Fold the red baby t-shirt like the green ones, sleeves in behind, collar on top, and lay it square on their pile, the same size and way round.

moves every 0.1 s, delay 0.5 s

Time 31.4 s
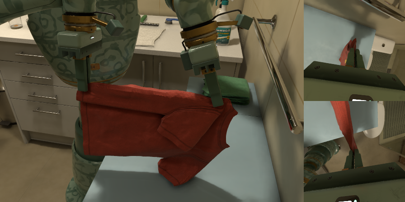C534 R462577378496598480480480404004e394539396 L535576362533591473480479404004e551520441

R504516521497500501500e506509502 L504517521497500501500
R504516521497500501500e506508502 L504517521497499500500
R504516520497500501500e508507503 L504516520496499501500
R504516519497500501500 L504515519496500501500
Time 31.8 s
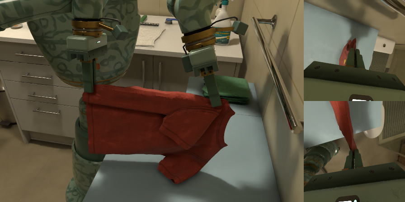C534 R463583385495597475480474405004e395542397 L537582370532590469480475405004e559524449

R504515517497500500500 L504515518
R503515516497500500500 L503515516498500500500
R502513514 L503513513498500500500
R502511513498500501500 L502511512498500501500
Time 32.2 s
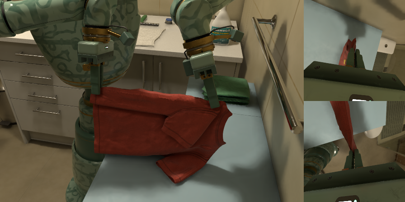C534 R465589393494596471480470406004e397544397 L538589378531589466480471406004e564526454

R502509511498500501500 L502509511498500501500
R502508510498500500500 L502508510498500500500
R501507508498500500500 L502508509498500500500
R501506507 L501506507
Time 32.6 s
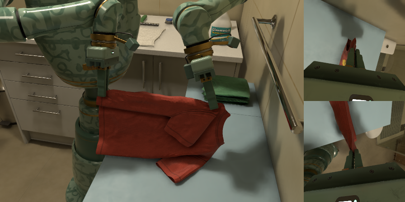C534 R467597401493594467481466408004e401548399 L540596386530587461480466408004e569531462

R501504505 L501503504
R500501502 L500501502
hold
hold
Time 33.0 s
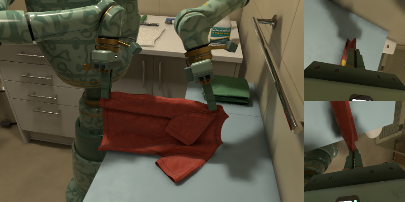C534 R468601406493593464481463409004e404549400 L541600390530586459481463409004e571533466

hold
hold
hold
hold
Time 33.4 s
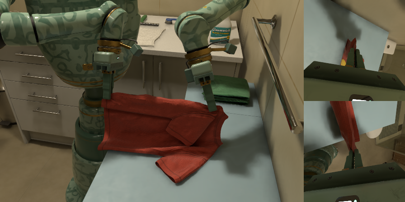C534 R468602407493593463481463409004e405549400 L542602392529586458481463409004e571534467

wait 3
R500501500 L500500500
Re500503503 L500501500e499495499
Re499502505 Le498492498
Re498499506 Le497490498
R499501501e498498507 Le497490498
Re498497508 Le497489498
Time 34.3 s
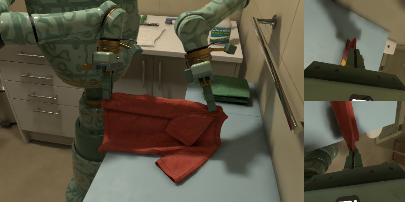C534 R468602407493593463481463409004e404549400 L541602392529586459481463409004e571534467

Re498497508 Le497489498
R499499500e498497507 Le497490498
Re498497506 L499499500e497491498
Re499497505 L500498500e498493499
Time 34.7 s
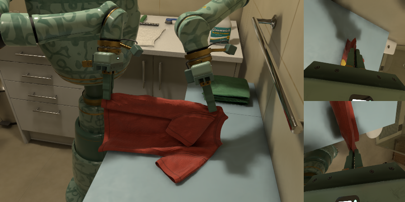C534 R468602407492593463481463409004e404550402 L542602392529586459481463409004e570531466

L500498500e499496500
Le500498500
hold
hold
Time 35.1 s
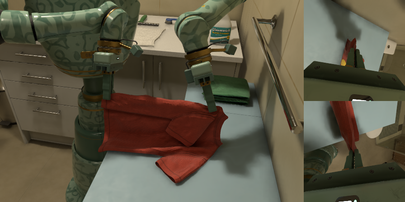C534 R468602407492593463481463409004e403548405 L542602392530586459481463409004e568526465

hold
hold
hold
hold
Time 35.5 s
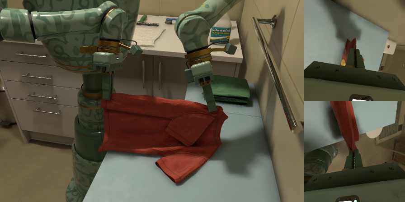C534 R468602407493593463481463409004e402548406 L542602392529586458481463409004e568524465

R501502504499500501500 L500503504499500500500
R501505507 L501506507
R502508510498500500500 L502509510498500501500
R502510511498500500500 L503510511498500501500
R503512513498500501500 L503512514498500500500
R503513515498500501500 L503513515497499500500
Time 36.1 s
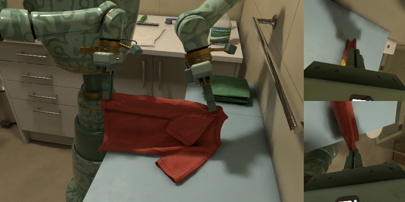C534 R468602407493593463481463409004e402548406 L542602392529586458481463409004e568524465

R503516517497500501500 L503516517497499501500
R504517519497500500500 L503517518497500501500e505514519
R504518520497500500500 L504518519496500501500e505517522
R504518520497500501500 L504519519496500501500e504515521
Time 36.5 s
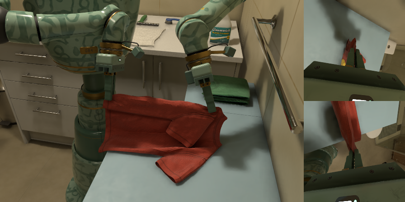C534 R469606410492592461481460410004e405549407 L542605395529585457481461410004e570526468

R503518519497500501500 L504518518496500501500e503514520
R503517517497500500500 L504517517497500500500e502516521
R503516515497500500500 L503515515497500500500e501516520
R503513514 L503513513e500514518
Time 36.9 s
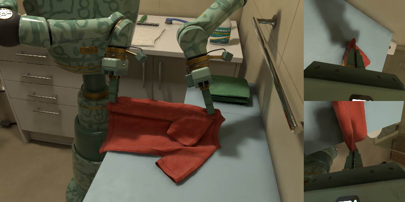C534 R470613418491590458482457412004e411554412 L544613403528584453482457412004e572532476

R502511512498500501500 L502511511498500500500e500511515
R501509510 L502510510498500501500e499509512
R501508508499500500500 L501508508e499507510
R501506506 L501506506499500500500e499506508
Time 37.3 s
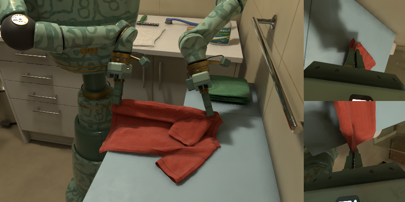C534 R472621426490588454482452414004e415558418 L546621410528582449482453414004e573539484

L501503504
hold
hold
hold
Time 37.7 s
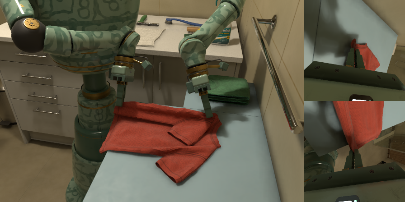C534 R473625430489587451482450415004e418561421 L546625415527580447482450415004e573542489

hold
R500503502 L500502501
R500505504499500501500 L500504503
R501508506 L501506506
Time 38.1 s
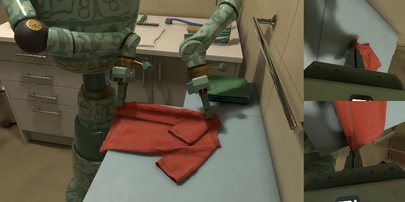C534 R473627431490587451482450415004e418562422 L547626416527580447482450415004e573544491

R501509507 L501507507
R501508507 L501507506
R500506505 L500505505
R500503503 L500502503
hold
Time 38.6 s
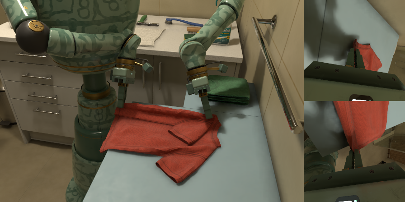C534 R473628432489586451482449416004e419562423 L547628417527580447482450415004e572544491

L500500500
hold
R499500500500500500516 L500500500500500500516
hold
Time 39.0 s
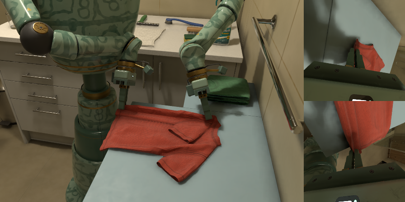C534 R474631435489586450482449416004e420564425 L547630419527580447482450415004e572545493

hold
hold
hold
hold
hold
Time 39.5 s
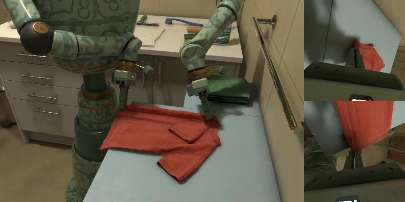C534 R474631435489586451482449416018e420564426 L547631419527580447482450415012e572545493

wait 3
R501498502501500500500 L499498502501500500500
R501496504 L499496505
R501494506502500499500 L499493506501500500500
R501492506502500499500 L498492507501500500500
R501489504502500499500 L497489507502500500500
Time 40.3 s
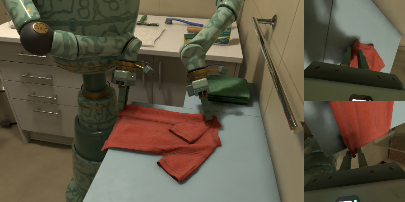C534 R474631435489586451482449416020e420565426 L548631419527580447482450415020e572545493

R501486504503500499500 L497487506503500499500
R501484502506500498500 L495484504505500499500
R501482501510500498500 L494482503508500499500
R500480497511500498500 L494480500510501499500
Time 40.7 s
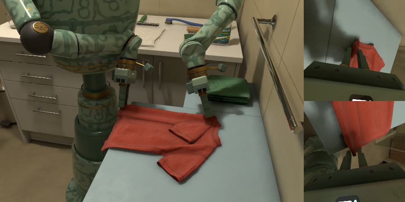C534 R474629437490588453482452414020e420564425 L547628422527581448482451415020e573544495

R500479494511500498500 L494479498510501500500
R500480492510500498500 L493481497509501500500
R500482493509500498500e487496490 L494483497508501499500
R500485493507500498500 L495486496507500499500
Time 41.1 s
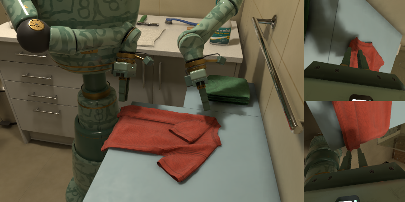C534 R475624438492591458481458411020e419562423 L546623424528583452482456412020e574542495

R500488494506500499500 L496488496505500500500
R500493496 L498493498503500500500
hold
hold
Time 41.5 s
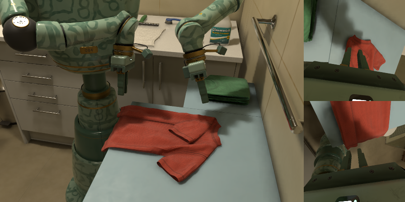C534 R475615435494596473480473406020e414558417 L543615423528589464480468407020e574539492

hold
R500499500
R499499498501501499535 L499500498500500500514
R498500496502503497500 L498500496
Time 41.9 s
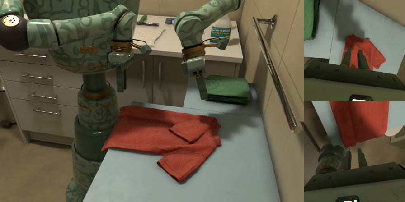C534 R475611433496598480480479404020e411557414 L542611421528591470480475405020e574539488

R497501495502503496500 L497499494501500500500
R496500494503503495500 L497499493
R496500493503504495500 L497499492501500500500
R496500493503504495500 L496500492501500500500
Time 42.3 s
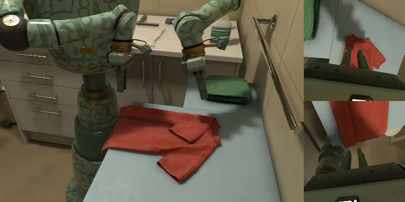C534 R475611433496598480480479404020e411557414 L542611421528591470480475405020e574539488

R496501493503504494500 L497500492501500500500
R496501492504504494500 L497500491501500500500
R496501491504505494500 L496499490502500500500
R496501491504505493500 L495499490
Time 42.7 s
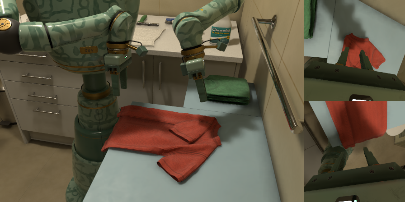C534 R473611430502599484473485405055e405559413 L541611418528591471480476405034e573540485

R495501491505505492500 L495500489501500500500
R494501490505505492500 L495500489502500500500
R494501489505506492500 L495500488
R495502489506507491500 L495500487502501500500
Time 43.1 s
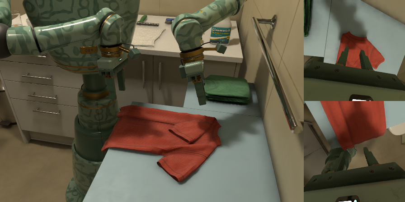C534 R472612428508599489468492406055e399561412 L539611415528592472480477405034e572541482

R495503489506507490500 L495501486502501501500
R494503488506507490500 L494501486502500501500
R494502488507508489500 L494501486502500500500
R495503488508508488500 L494500485503500500500
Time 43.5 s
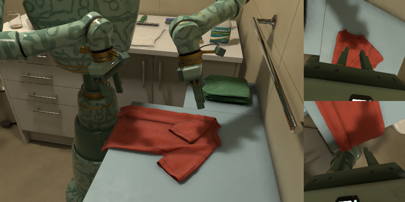C534 R470612423520598495459504409055e388565413 L537611410528593475480480404034e569544476

R495503487507509488500 L494501484503500500500
R494504487507509488500e476512515 L494501484502500500500
R494504488508509488500 L493501484502500500500
R494504488508509487500 L493501484503500501500
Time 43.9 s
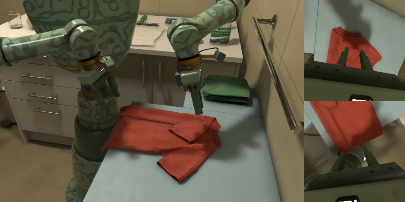C534 R468614418532595501452517414055e380568414 L535612404527594478480483404034e567545471

R495504488508510487500 L494501484503501501500
R495504488508510487500 L494501483503501500500
R495504490508510486500 L494502484503500500500
R495504490508510486500 L494502484502500500500
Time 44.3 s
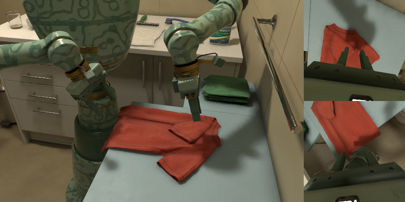C534 R465615413550586507446537425055e367573421 L533612397527595482480487403034e561547462

R495505491508510487500 L494502484502500500500
R496505491508509487500 L494502484
R496506491508509487500 L495504485501500500500
R496506492508509487500 L495505486
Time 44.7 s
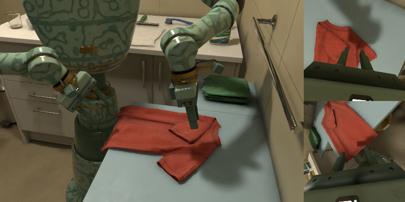C534 R464617408564576508445554437055e360576426 L530613390526596486480491403034e558547457

R496507492508509487500 L495505487501500500500
R496508492508509488500 L495505487
R497508493507509489500 L495506487501500500500
R497508494507509489500 L496507488
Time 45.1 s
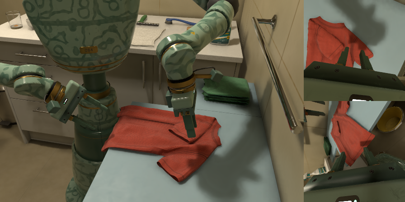C534 R462619404580559506450573454055e354580434 L528615383526596489480494402034e551549449

R497509494506508489500 L496506489
R496509495506507490500 L497506491501500500500
R497508495506507491500 L496506491
R497508496506507491500 L497506491
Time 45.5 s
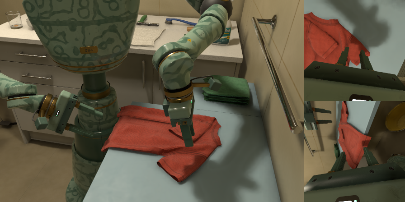C534 R460622401589546502458584467055e353583439 L526617378526596491480496402034e546549446

R498508496505506492500 L497506492500500500500
R498508497504506493500 L497506493
R498507497504505493500 L498506493501500500500
R498507497504505493500 L498505493
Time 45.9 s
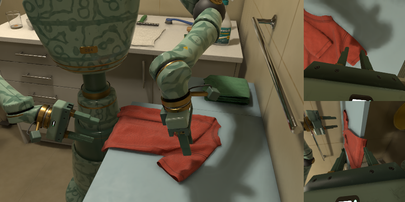C534 R459626398595532496468593480055e355588447 L525620373526596492480498402034e541551442

R499506498504505494500 L498504494
R499506499504504495500 L498504495
R498506499504504495500 L498504495
R498505499503504495500 L498504495501501500500
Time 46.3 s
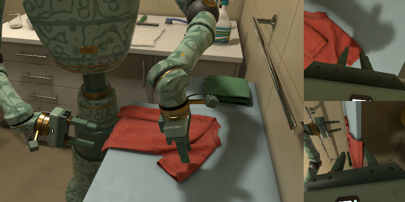C534 R458630396597520488479597490055e361592454 L523623370526596493480499402034e534552439

R499505498503504495500 L498504496
R499504498503503495500 L498503496
R499504499502503497500 L499502497
hold
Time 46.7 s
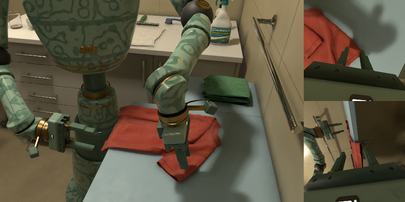C534 R457632395598513484486599496055e364594457 L522625367526596494480499402034e531552437

L500500500
hold
hold
hold
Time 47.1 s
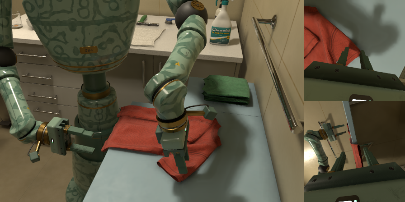C534 R457634394598507479493600501055e369595459 L522627365526596495479500402034e526553435

hold
R502501500 L500501501
R504502500500499499500 L500502501
R505502500 L500503501
R505502500 L499504501500499501500
R505502500 L499504501
R505502500 L499503501500500500500
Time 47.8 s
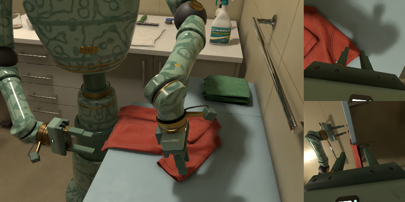C534 R457635394597507478493600501055e369595460 L522627365526596494479500402034e526553435

R506501499 L499502501
R506501499 L499502501
R506501499 L499503500
R505500500500499500500 L499503500
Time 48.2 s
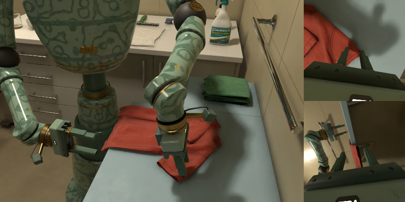C534 R458636394598506479494600501055e371595458 L522628366525597495480500402034e526553435

R505499499 L499502501
R506499499 L499501501
R506500499 L500501501
R506500500 L499502501
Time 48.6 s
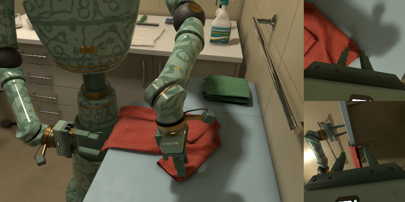C534 R461636394598506479494600501055e374595458 L521630366525597495480500402034e525554435

R505499499
R505499499 L499501501
R506499499 L499501501
R506499499
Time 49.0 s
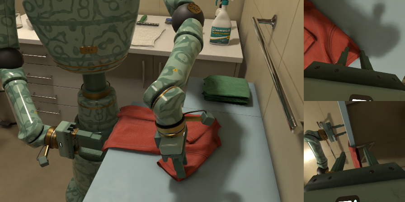C534 R464636393598506480494600501055e376595456 L521631366525597495480500402034e525554435

R506499499 L499501500
R505499499 L499501500
R503499500
L500500501
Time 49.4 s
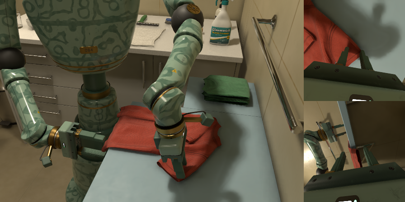C534 R466636393598506480494600501055e378595455 L521632366525597495480500402034e524555435

hold
hold
R500498500501501500460
R500497500501501501460
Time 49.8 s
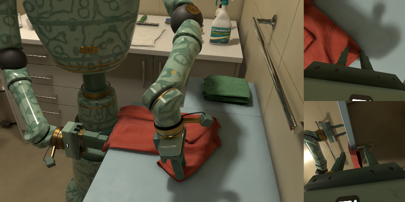C534 R468636392598506480494600501055e380595454 L520632366525597495480500402034e524555435

R500496500500500501460
R499495500500500500480
R500495500
R500498500500501501500
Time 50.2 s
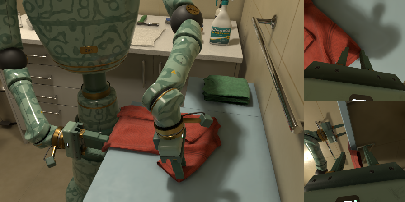C534 R468636393598506480494600501055e380595455 L520632366525597495480500402034e524555435

hold
hold
R500500501
hold
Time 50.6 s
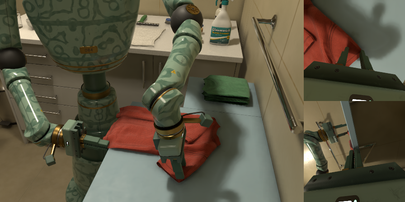C534 R468634392598507479494600502003e378595455 L520632366525597495480500402034e524555435

hold
hold
hold
L500500500
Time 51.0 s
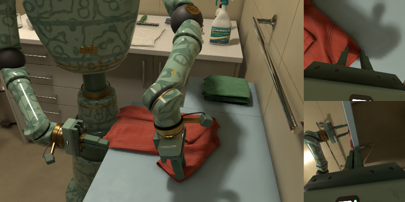C534 R468634392597508479493600502003e377595456 L520632366525597495480500402034e524555435

L500501500
L500502500
L501503500
L501503500
L501503500
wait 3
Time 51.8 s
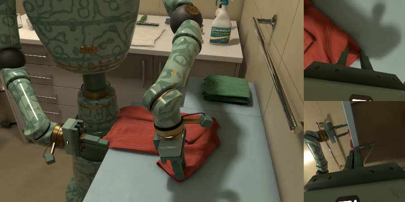C534 R468634392597508479493600502003e378595456 L520633366525597495480500402034e523555435

L500501501500500500490
L501501503
L501502505500500500494
L501502505
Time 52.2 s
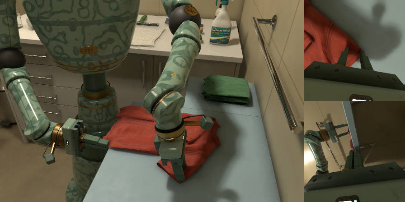C534 R468634392597508479493600502003e378595456 L521634366525597495480500402034e523555435

hold
hold
hold
hold
L501502501500500500503
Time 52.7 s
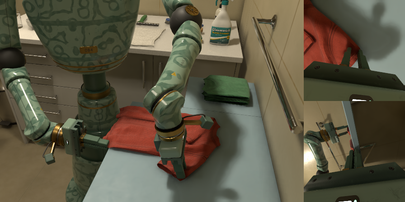C534 R468634392597508479493600502003e378595456 L521634367525597494480500402021e524556436

hold
hold
L501502501501500500497
hold
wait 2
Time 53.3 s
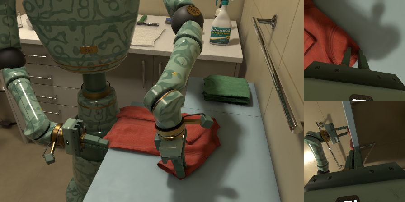C534 R468634392597507479493600502003e378595456 L521634367525597494480499402023e525556436

L501502501500500500490
L501502504
hold
L501502503
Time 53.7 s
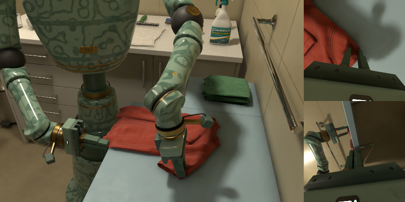C534 R468634392597507479493600502003e378595456 L521634368525597495479500402021e524556436

hold
hold
hold
L501502502500500500494
